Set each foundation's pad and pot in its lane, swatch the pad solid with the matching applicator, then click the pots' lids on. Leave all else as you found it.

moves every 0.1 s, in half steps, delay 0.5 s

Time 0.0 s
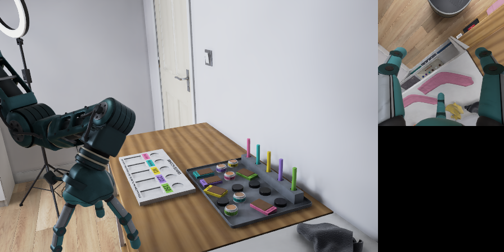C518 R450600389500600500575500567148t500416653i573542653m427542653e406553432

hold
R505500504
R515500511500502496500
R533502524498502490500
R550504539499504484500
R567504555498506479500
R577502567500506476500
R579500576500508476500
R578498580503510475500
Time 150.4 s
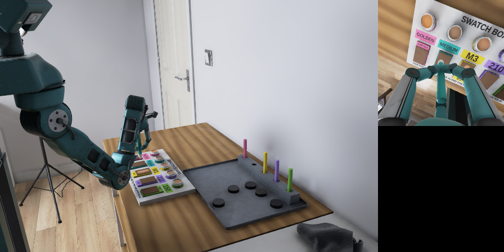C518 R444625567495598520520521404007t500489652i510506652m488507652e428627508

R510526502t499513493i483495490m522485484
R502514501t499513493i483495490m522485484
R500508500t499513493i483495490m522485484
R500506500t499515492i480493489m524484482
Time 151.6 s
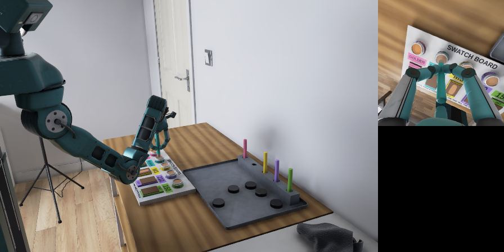C518 R460627572496598520520521404007t500489652i510506652m488507652e437622508

R480510491t499513493i483495491m522485484
R469506486t498514492i481494490m523485483
R458506485t498516491i479493488m526483480
R453504483t498518490i477492486m528482477
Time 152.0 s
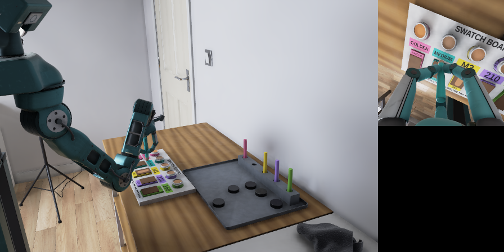C518 R447630567496598520520521404008t500489652i510506652m488507652e429629504

R457504484t498519489i476491485m529481476
R468504488t498518489i476491485m530481475
R493504497t498518489i476492485m529482476
R519504507t498518490i476492486m528482478
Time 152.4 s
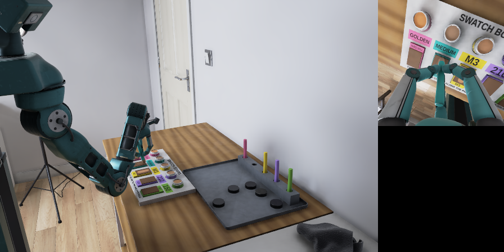C518 R443631565496598521520521404007t500489652i510506651m488507652e426631503

R539504516t498518490i476492486m528482478
R548504520t498518490i476492486m527482478
R544504518t498518490i476491485m527483479
R534504513t498519489i475491483m526483479
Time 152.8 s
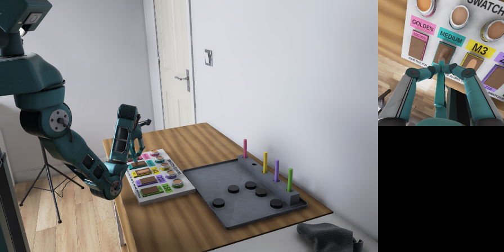C518 R435631562497598521520521404007t500489652i510506651m488507652e422633501

R510504502t498519489i475491483m526483480
R485502493t498519489i475491483m526483480
R465502486t498519489i475491483m526483480
R455504483t498519489i475491484m526483480
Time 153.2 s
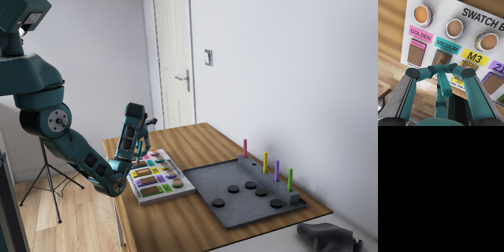C518 R443631565495598520520521404007t500489652i510506652m489506651e426630503

R457504484t498518489i476491484m527483479
R466502487t498518489i476492485m528482477
R478496490t498518489i476492485m528482477
R489486495t498518489i476492485m528482477
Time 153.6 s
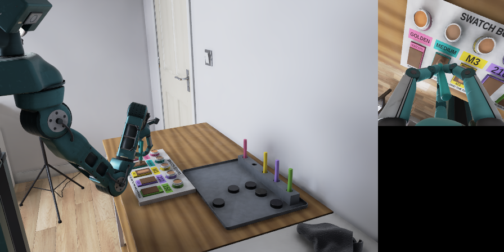C518 R442631565495598521520521404007t500489652i510506652m489506651e426630503

R496474500t498516492i479494488m525484482
R497468501499500502500t498512494i483496492m520486486
R498476499t498512494i483496492m521486485
R500486500t498513493i483496491m523485483
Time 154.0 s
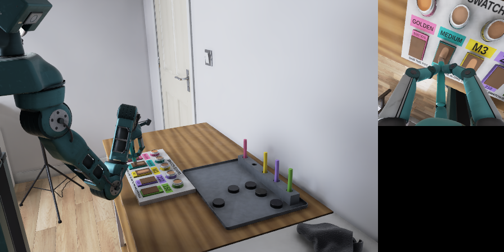C518 R435631562496598521520521404007t500489652i510506651m488507652e422633501

Rt498513493i483496491m523485483
Rt498513494i482496491m523485483
Rt498513494i482496491m523485483
Rt498513493i482496491m523485483
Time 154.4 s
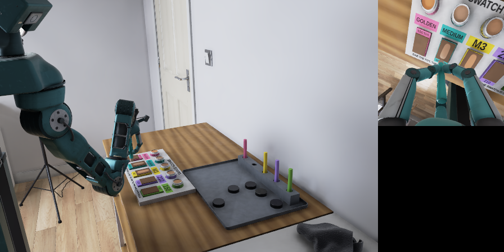C518 R433626562495598520520521404008t500489652i510506652m488507652e423630505

R503498499t498513493i482496491m523485483
R508486497500504500500t498513493i482496491m523485483
R521476497500508500500t498513493i482496491m523485483
R553474491503516499500t498513493i482496491m523485483
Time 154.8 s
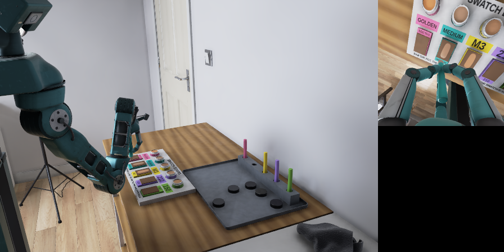C518 R433625562495598520520521404008t500489652i510506652m488507652e424630506

R585478484503522499500t498513493i482496491m523485483
R606486481502526501500t498513493i482496491m523485483
R613492480502526501500t498513493i482496491m523485483
R613498480503528499500t498513493i482496491m523485483
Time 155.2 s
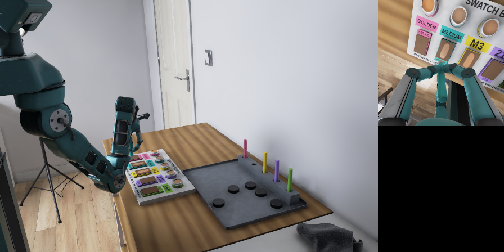C518 R435623561496598520518521404008t500489652i510506652m488507652e424629506

R613498480502528496500t498514493i481496490m524484482
R615500480501528498500t498516491i478494488m527483480
R615500480503528499500t498518489i476493485m529482477
R613502480503528497500t498519489i475492484m529482477
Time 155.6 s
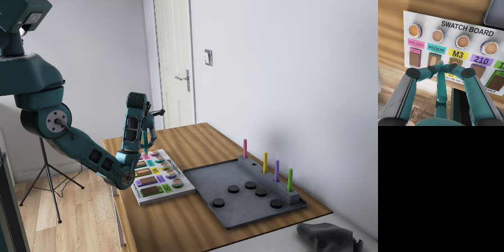C518 R456619558499597522500522403008t500489652i510506652m488507652e436625505

R613500480502528496500t498519489i475492484m527483479
R612500481502528496500t498518489i475492484m527483479
R612500481503528497500t498518489i475492484m527483479
R612500481503528497500t498518489i475492484m527483479
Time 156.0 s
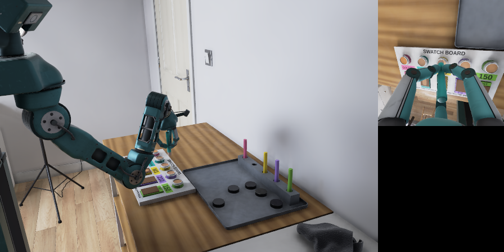C518 R480619554504597523480524405007t500489652i510506652m489507652e445622500

R612500481502528496500t498518489i475492484m527483479
R613500480502528496500t498518489i475492484m527483479
R612500481502528496500t498518489i475492484m527483479
R612500481502528496500t498518489i475492484m527483479
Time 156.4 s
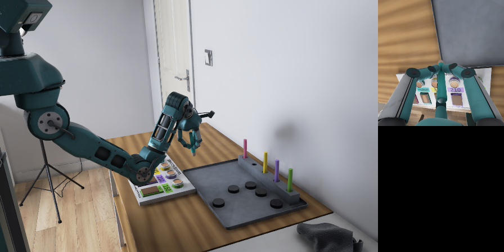C518 R501619550509597523464525410007t500489652i510506652m489507652e452618498

R610502482502528496500t498518489i475492484m527483479
R602508485503526497500t498518489i475492484m527483479
R589512488503522497500t498518489i475492484m527483479
R568518492502516496500t498518489i475492484m527483479
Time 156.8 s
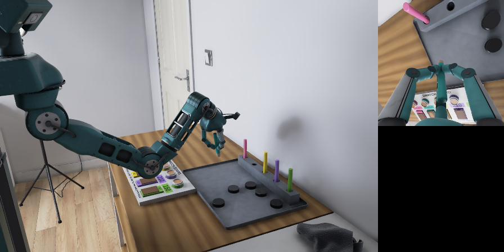C518 R526619545514596522447526419007t500489652i510506652m489507652e460611496

R545522494500510496500t498518489i475492484m527483479
R521518498501506498500t498518489i475493484m527483479
R508508502t498516491i478494487m524485482
R501504503t498512494i483497492m520487487
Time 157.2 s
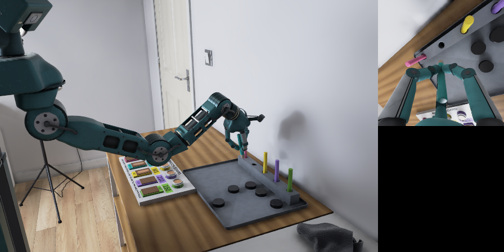C518 R548621542519596520433528431007t500489652i510506652m489507652e469599494

Rt498512493i483497491m520487486
R499502502t498512494i482497491m523485484
Rt498512493i482497491m524485482
Rt498512494i482497491m524485483
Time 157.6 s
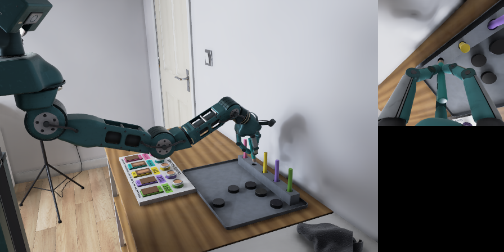C518 R556625540521596519428529436007t500489652i510506652m489507652e473592494

Rt498512494i482497491m524485483
Rt498511494i484498492m518488488
R499502502t499509495i486499494m516489490
R501504503t499508496i488499495m514490491
R500510504t499507497i489500496m512491493
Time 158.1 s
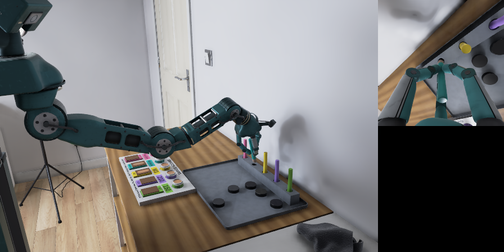C518 R557625541522596519428529436008t500489652i510506652m489507652e472593494

R501514503t499507497i490500496m511491493
R499520502t499506497i491500496m511492493
R502520501t499506497i491500496m510492493
R505516504t499506497i491500496m510492494
R509512509t499506497i491500496m510492494
